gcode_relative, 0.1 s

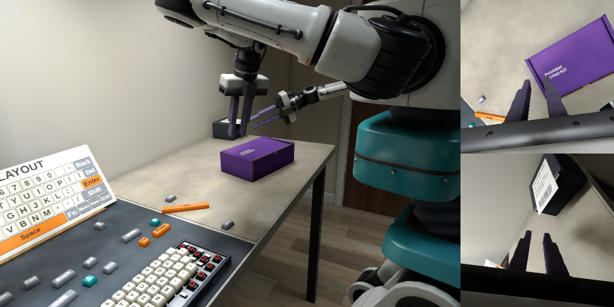R 676 -184 88, 60 70 -39, -15 -38 -91, 25. L 480 107 144, 23 1 -97, -32 -94 -8, 26. Base. Camera -109 683 367, 69 -64 -33, -69 -72 -4

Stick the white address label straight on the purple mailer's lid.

T1 G91 G1 X10.0 Y-22.5 Z-1.4 A6.4 B-2.2 C-2.9 S24.6
T2 G91 G1 X5.5 Y7.8 Z3.8 A-1.8 B0.7 C7.4 S26.2
